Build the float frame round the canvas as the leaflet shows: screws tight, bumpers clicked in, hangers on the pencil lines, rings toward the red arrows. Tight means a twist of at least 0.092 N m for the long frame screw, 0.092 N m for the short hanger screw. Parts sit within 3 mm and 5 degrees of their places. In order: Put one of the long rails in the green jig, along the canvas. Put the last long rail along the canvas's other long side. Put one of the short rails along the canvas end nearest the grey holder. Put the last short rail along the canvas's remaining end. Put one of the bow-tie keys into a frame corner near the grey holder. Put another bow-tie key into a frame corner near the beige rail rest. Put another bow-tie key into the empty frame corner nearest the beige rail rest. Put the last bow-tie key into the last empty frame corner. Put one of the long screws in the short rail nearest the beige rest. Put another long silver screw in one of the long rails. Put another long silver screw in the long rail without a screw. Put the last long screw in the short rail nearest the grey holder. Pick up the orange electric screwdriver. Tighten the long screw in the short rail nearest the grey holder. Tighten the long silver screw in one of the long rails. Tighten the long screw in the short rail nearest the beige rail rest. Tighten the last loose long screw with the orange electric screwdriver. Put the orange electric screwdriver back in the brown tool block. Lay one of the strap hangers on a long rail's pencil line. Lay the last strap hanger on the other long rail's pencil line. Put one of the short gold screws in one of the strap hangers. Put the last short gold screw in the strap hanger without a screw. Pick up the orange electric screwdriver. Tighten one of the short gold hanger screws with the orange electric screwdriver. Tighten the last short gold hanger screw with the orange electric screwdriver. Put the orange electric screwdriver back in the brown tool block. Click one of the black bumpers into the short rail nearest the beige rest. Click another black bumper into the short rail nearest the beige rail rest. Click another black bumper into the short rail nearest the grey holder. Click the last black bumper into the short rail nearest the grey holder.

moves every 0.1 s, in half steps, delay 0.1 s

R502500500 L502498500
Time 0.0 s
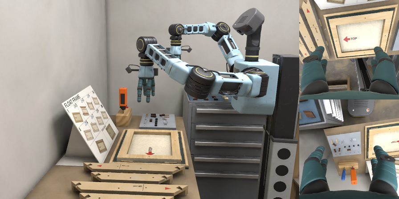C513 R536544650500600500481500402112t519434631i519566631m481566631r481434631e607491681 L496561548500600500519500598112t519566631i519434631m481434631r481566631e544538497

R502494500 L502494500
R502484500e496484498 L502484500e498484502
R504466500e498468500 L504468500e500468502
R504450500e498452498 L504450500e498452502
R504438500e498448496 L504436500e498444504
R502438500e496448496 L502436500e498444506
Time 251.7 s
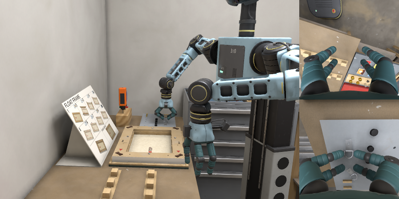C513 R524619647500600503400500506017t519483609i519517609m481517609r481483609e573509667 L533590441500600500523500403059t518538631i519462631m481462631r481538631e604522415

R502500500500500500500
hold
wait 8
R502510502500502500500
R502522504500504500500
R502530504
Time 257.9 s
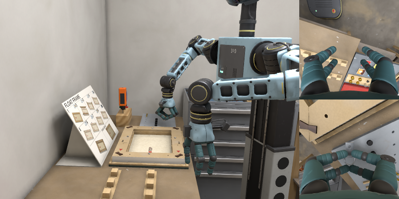C513 R525615627500600503421499561005t519490609i519512610m481507607r481493607e568513667 L533590441500600500523500403059t518538631i519462631m481462631r481538631e604522415

R510500385498596502500
R510500385498596502500
R508500385496594502500
R508502385496594500500
R508502385496596500500e418556454
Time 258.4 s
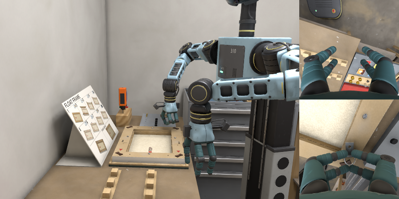C513 R527615602500600501480499598005t519490609i519512610m481507607r481493607e553524662 L534590441500600500523500403059t518538631i519462631m481462631r481538631e605522415

R508502385498596500500
R508500385500596500500
R508500385498596500500
R510500385498596500500
R511500387498596500500
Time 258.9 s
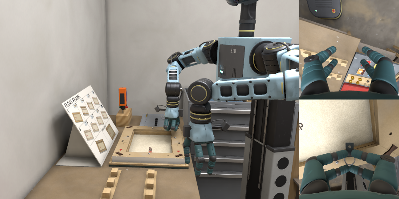C513 R528615580501600500542500591005t519490609i519512610m481507607r481493607e539535651 L533590441500600500523500403059t518538631i519462631m481462631r481538631e605522415

R511500387498594500500
R508500385498594500500
R508500385498596498500
R508502385498596498500
R509506393498590498500t500503499i500493495
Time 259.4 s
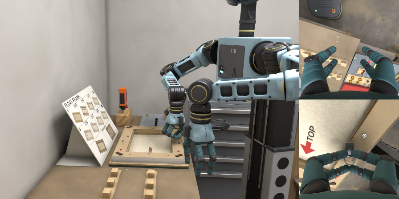C513 R529616552501600499594499534005t519490609i519512610m481507607r481493607e528553626 L533590441500600500523500403059t518538631i519462631m481462631r481538631e605522415

R508514422498568500500
R506518454498542500500e500522454
R503516482
R500508496498506502500
R502502502
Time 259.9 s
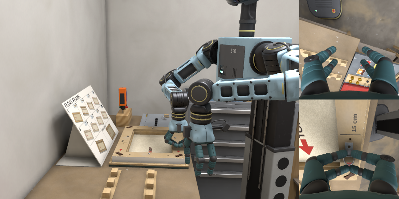C513 R530618539501600498600499495005t519489611i519511609m481507607r481493607e527558616 L534590440500600500523500403059t518538631i519462631m481462631r481538631e605522415

hold
hold
hold
hold
R500500504
hold
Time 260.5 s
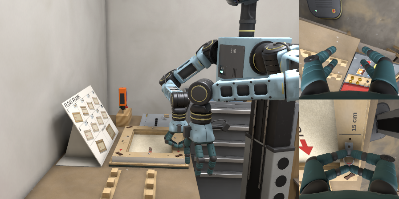C513 R530619538500600498600500495005t519489611i519511609m481507607r481493607e527558616 L534590441500600500523500403059t518538631i519462631m481462631r481538631e605522415

hold
hold
R502498504500502500500t500504496i500495497
hold
hold
R500500502
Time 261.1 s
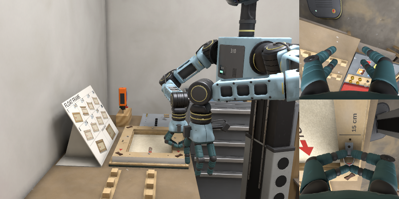C513 R530619539500600498600499494005t519490610i519511610m481507607r481493607e528558616 L534590441500600500523500403059t518538631i519462631m481462631r481538631e605522415

hold
hold
hold
R502500506
R505502512500498500500
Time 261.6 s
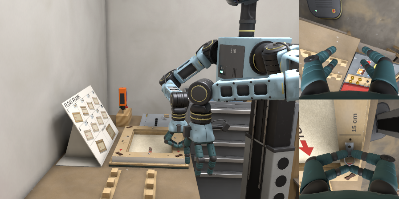C513 R530619539500600498600499494006t519490609i519512610m481507607r481493607e528558616 L534590441500600500523500403059t518538631i519462631m481462631r481538631e605522415

R505504518498498500500
R505506520498498500500
R503506516
hold
R500502504
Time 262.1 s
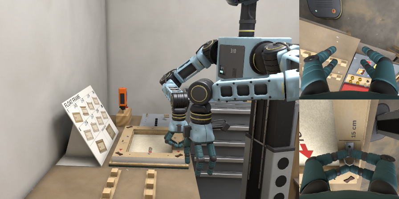C513 R531620541500600497600499495005t519490609i519512610m481507607r481493607e528558619 L534590441500600500523500403059t518538631i519462631m481462631r481538631e605522415

hold
R502500502
hold
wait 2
Rt500503499i500493495
hold
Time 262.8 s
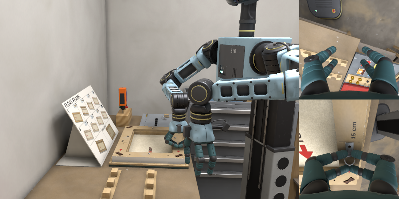C513 R531620542501600497600499495005t519490609i519512610m481507607r481493607e529558620 L534590441500600500523500403059t518538631i519462631m481462631r481538631e605522415

hold
R500500502
R500502502
hold
hold
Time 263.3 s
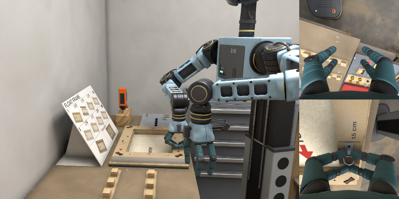C513 R531620542501600497600499495005t519489611i519511609m481507607r481493607e529558620 L534590441500600500523500403059t518538631i519462631m481462631r481538631e605522415

hold
Rt500502498i500497498m500499499r500501499
Rt500501500i500501500m500501500r500501500
Rt500498500i500502500m500502500r500498500
Rt500495500i500505500m500504500r500495500
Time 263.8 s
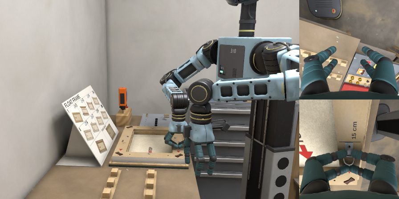C513 R531620542501600497600499495006t519489610i519512609m481508608r481493608e529558619 L534590441500600500523500403059t518538631i519462631m481462631r481538631e605522415

Rt500492500i500506500m500508501r500491501
R502500502t500492499i500504500m500508501r500492501
Rr500494501
Rt500498499
Rt500502500
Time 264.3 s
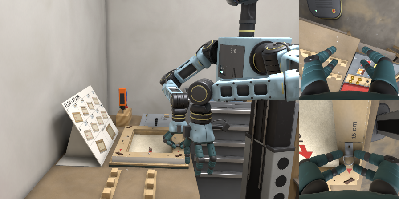C513 R531621542501600497600499495020t519480609i519517610m481516609r481484609e529558619 L534590441500600500523500403059t518538631i519462631m481462631r481538631e605522415

hold
hold
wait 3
R502478504
R501458512500504500500
R498454550502526500500
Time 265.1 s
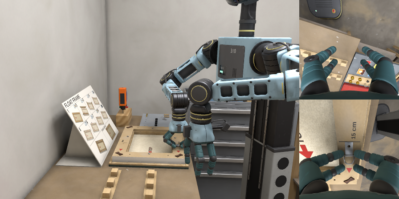C513 R531619542500600497600499495018t519483609i519517610m481517609r481483609e528558620 L534590441500600500523500403059t518538631i519462631m481462631r481538631e605522415

R495468596504552502500
R491486635506574502500
R489496651506584504500
R490500655506586504500
R490502655506586504500
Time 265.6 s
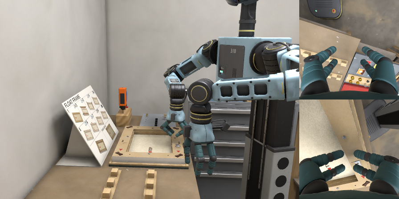C513 R529613568498600500585502447018t519483609i519517610m481517609r481483609e538549643 L534590441500600500523500403059t518538631i519462631m481462631r481538631e605522415

R490502655506586504500
R490502655506586506500
R491500653504586508500
R491500653504586508500
R489500653504586508500
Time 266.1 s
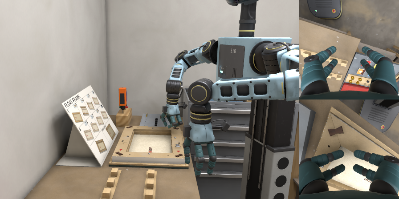C513 R527614601495600505536507407018t519483609i519517610m481517609r481483609e555526662 L534590441500600500523500403059t518538631i519462631m481462631r481538631e605522415

R489500653502586510500
R489500653503586512500e561406515
R489500653503586512500
R489500653501584512500
R489500653501584512500
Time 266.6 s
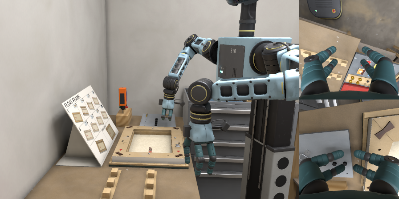C513 R524614631493599510478508403018t519483609i519517610m481517609r481483609e566509666 L533590441500600500523500403059t518538631i519462631m481462631r481538631e605522415

R489500653501584514500
R489500651501584516500e538484500
R491506645501580516500e554518507
R492514631501572516500e561552511
R496522590500550510500e547560510
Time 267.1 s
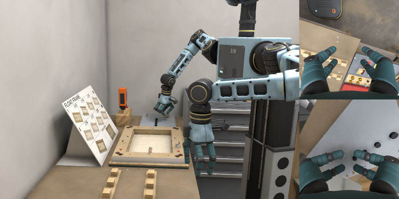C513 R522615663490598515424503435018t519483609i519517610m481517609r481483609e575502666 L533590441500600500523500403059t518538631i519462631m481462631r481538631e605522415

R500526546500526506500e528552507
R501520514e512532503
hold
hold
hold
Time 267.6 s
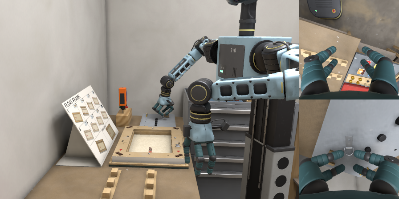C513 R521619672489598517414500448018t519483609i519517610m481517609r481483609e581511667 L533590441500600500523500403059t518538631i519462631m481462631r481538631e604522415

hold
hold
hold
R502498496
hold
hold
